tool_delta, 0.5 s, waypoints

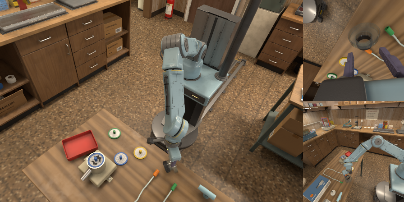R 154 800 447, 2 100 0, 21 0 -98, 57. Base. Camera 1706, 7 72 69, 100 -9 0

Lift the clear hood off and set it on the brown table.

R461503536499562500513 B500500500
